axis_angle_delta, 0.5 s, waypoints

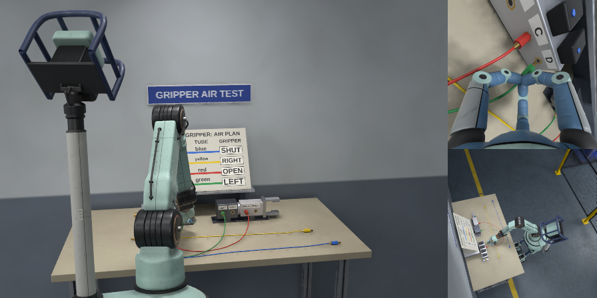R 510 -136 51, 72 -4 -69, 30 -88 37, 1, tips 0 -9 133, 6 3 131, -8 6 134. Base. Camera -1301 69 804, 95 -20 -24, -21 -98 0

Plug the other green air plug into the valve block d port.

position: 0.7 -0.2 0.0; rotation: -0.04 0.89 -0.45 3.7; gripper: 0.0; thumb: 0.0 0.5 -0.3; index: -0.3 -0.2 -0.2; middle: 0.6 -0.5 -0.5
base: 0.0 0.0 0.0
